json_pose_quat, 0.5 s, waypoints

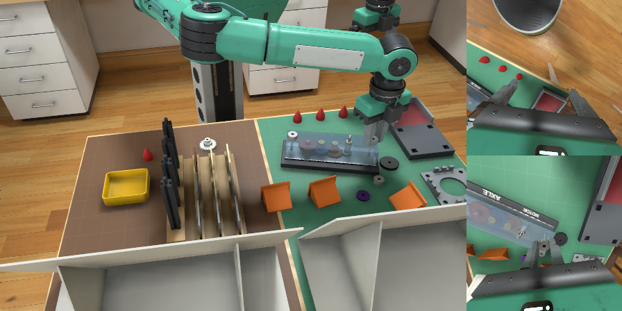R 673 65 79, 1 0 -100, 1 100 0, 23. L 451 218 153, 0 0 -100, 0 100 0, 110. Camera 1158 -494 673, -67 29 -68, 43 90 -5
{"right": {"position": [0.673, 0.065, 0.079], "rotation": [0.003, 0.006, 1.000, 0.000], "gripper": 0.023}, "left": {"position": [0.451, 0.218, 0.153], "rotation": [0.002, 0.000, -1.000, 0.001], "gripper": 0.110}}

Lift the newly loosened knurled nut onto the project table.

{"right": {"position": [0.672, 0.066, 0.082], "rotation": [0.001, -0.277, 0.961, -0.001], "gripper": 0.000}, "left": {"rotation": [0.001, 0.000, -1.000, 0.000]}}
